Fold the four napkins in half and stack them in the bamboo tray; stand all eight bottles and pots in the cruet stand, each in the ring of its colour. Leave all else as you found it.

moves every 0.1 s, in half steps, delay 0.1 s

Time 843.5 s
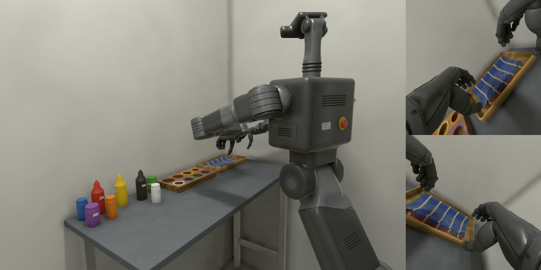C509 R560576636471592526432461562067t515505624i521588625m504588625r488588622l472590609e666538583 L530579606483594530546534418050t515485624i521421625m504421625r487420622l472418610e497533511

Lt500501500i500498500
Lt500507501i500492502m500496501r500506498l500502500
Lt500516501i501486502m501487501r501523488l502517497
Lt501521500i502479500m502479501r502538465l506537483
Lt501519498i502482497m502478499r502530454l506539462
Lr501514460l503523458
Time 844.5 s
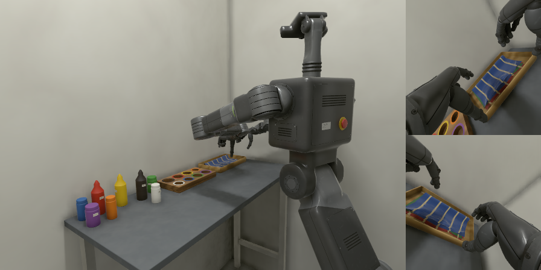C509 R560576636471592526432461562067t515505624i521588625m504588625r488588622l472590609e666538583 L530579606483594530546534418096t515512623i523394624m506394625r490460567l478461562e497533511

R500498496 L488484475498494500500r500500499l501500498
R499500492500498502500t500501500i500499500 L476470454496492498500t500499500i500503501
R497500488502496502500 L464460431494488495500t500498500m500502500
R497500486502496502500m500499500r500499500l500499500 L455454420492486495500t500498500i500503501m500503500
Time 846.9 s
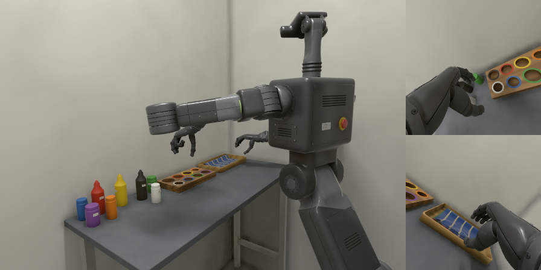C509 R554580616447581526430441539050t515515624i521579625m504580625r488580622l472581609e672550574 L472561519492600504591509459068t515494625i523411625m506411625r490460566l479461560e468513431

R494506475503490508500t500504500i500498500 L433498420498480496500t500498500i500502500
R494508475503492508500t500508499i500495500m500496499r500498500l500498500 L432496422498480496500t500493500i500504500m500504500r500500499l500500499
R494508475503492506500t500501500i500499500m500499500 L432498422496482498500t500497500i500503500m500504500r500500501l500500501
R494508475505492506500t500504500i500497500m500498500r500498500l500498500 L432498424496482498500t500496500i500503500m500503500r500501500l500500501
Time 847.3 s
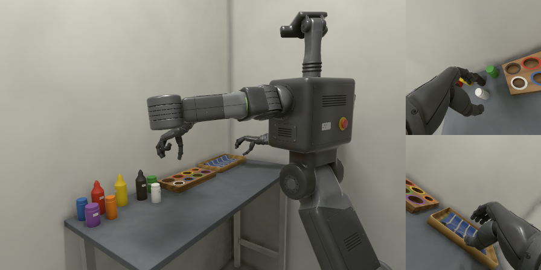C509 R553582611441577525431436534039t515522624i521575625m504577625r488578622l472579609e673553571 L459561504495600502595506471058t515489625i523416625m506415625r490460565l479461559e474507415

R494508477505492508500t500496500i500501500 L430498426498480498500t499500500i500502500m500502500r500500501
R494510475505492508500t500499500i500499500m500499500r500498500l500498500 L428498430500482496500t500498500
R494510475503490508500t500498500m500498500 L422500429500482496500t500493499i500504500m500504499r500500498l500500498
R494510473503490508500m500499500r500497500l500498500 L418504431498484498500t500500499i500501500m500501500r499500500l500500499
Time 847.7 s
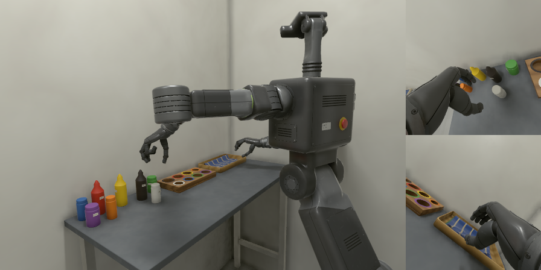C509 R551583606436573524432432528040t515520624i521575625m504576625r488576622l472577609e673557567 L445562489497600501598503482054t515487625i523419625m506418625r490460566l479461560e480502405

R494512475503490508500t500505500i500498500m500499500 L413510434498484498500t500496500i500503500m500503500r500500499e516494475
R494514475503490508500t500501500m500498500r500498500l500498500 L411514440500486498500t500502500i500501500r500500501l500500501e509504489
R494512477505492508500t500503500m500499500 L412518446500484498500m500501500e502506496
R494510475505492508500t500507499i500496500m500497500r500498500l500498500 L418524455500486500500t500502500e495502508
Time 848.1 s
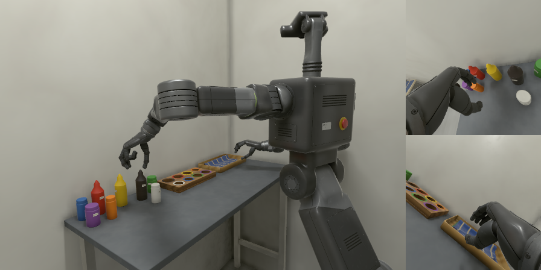C509 R549585601431569521434428521036t515522624i521573625m504574625r488573622l472575609e672561564 L428564476499600500600501493048t515484624i523421625m506421625r490460565l478461559e482502402

R496510478503492506500t500499500i500500501m500499500 L425528463498486500500
R496508482503492506500t500504500i500498500m500498500l500498500 L434538474500488500500
R495506486501492506500t500498501m500498500 L445550485500492500500m500501500
R497504488502494504500t500502500i500497499m500499500r500499500 L457554492500494500500
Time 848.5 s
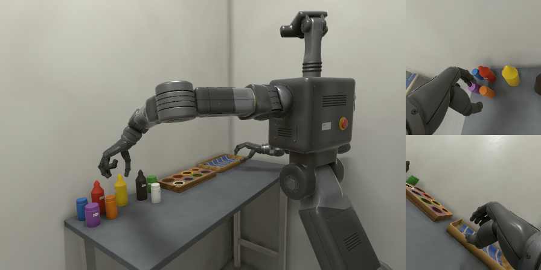C509 R548587596426565519437424515030t515525624i521570625m504571625r488571622l472573609e672563562 L412572469501600500600499502049t515485624i523421625m506421625r490460566l478461560e480503406

R499502492502496502500t500498500i500499500m500499500 L470546497
R501500494502498502500m500499500 L482528500500498502500
Ri500501500 L494512501
hold
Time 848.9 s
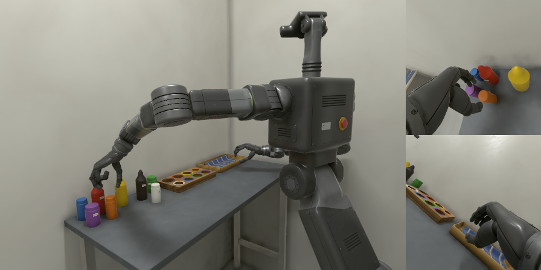C509 R547588595425564518438423513031t515524624i521569625m504570625r488571622l472573609e672564561 L407579468500600500600500504049t515485624i523421625m506421625r490460566l478461560e477505409

hold
hold
hold
R502500504 L502498502
R504502504 L504498504
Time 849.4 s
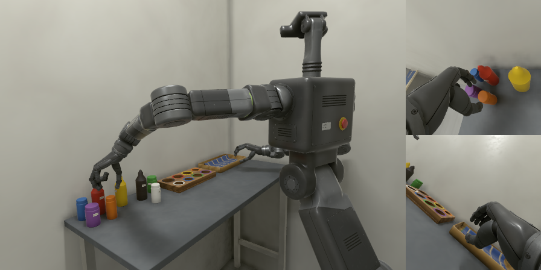C509 R547588595425563518438423513031t515524624i521570625m504570625r488571622l472573609e672564561 L407579469500600500600500504049t515485624i523421625m506421625r490460566l478461560e477505409

R504502504
hold
R502498502
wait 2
L502502500
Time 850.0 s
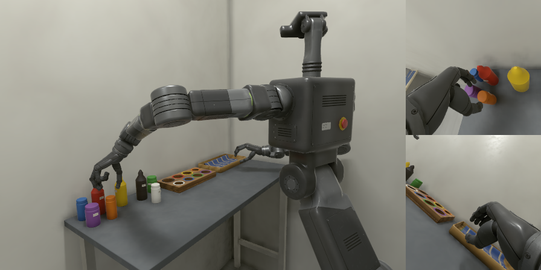C509 R548588595425563518438423514031t515524624i521570625m504570625r488571622l472573609e672564561 L408579469500600500600500504049t515485624i523421625m506421625r490460566l478461560e477505409

L502510498
L504522496
L504530496
L502536498
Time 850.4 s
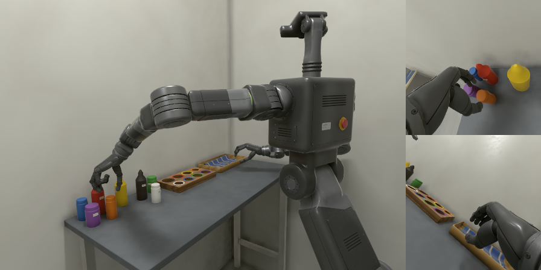C509 R548588595425563518438423513031t515524624i521570625m504570625r488571622l472573609e672564561 L408583468500600500600500504049t515485624i523421625m506421625r490460566l478461560e477506410

L502538500
L502534502
L502530500
L502522500
